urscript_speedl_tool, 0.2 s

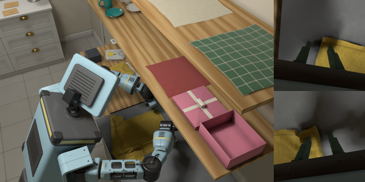R 193 1427 957, 24 96 12, 41 1 -91, 45. L 86 1427 1246, 23 97 10, 41 0 -91, 44. Base. Camera 1449, -2 71 71, 100 2 0

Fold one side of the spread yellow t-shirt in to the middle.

speedl(in_tool([-0.006, 0.000, 0.023, 0.00, 0.00, 0.00]), a=5) # right
rq_move(152) # right
speedl(in_tool([-0.006, -0.001, 0.021, 0.00, 0.00, 0.00]), a=5) # left
rq_move(154) # left
set_base([0.000, 0.000, 0.00])
